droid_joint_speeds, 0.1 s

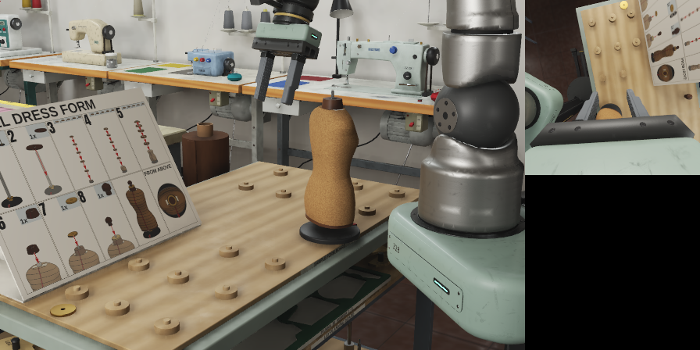R joints 79 0 16 126 24 59 69, 263 -272 292, 30 20 -93, 56 -83 0, 51. Torso joints 570. Base. Camera 580 881 492, -24 -93 -27, -97 25 -1

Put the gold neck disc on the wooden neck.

[-0.02, 0.35, 0.78, -0.15, -0.35, -0.27, 0.17, 0.54, -0.003, 0.000, 0.000, 0.00]
